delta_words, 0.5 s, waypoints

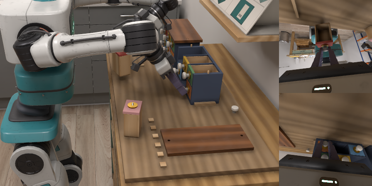R 171 664 1146, 58 81 10, -14 -2 99, 23. L -61 550 1299, -72 57 -39, 48 0 -88, 24. Base. Camera 724, 1 51 86, 100 -2 0

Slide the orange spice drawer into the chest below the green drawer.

R tipaway 0 open 19 L right 0 close 24 B500500500
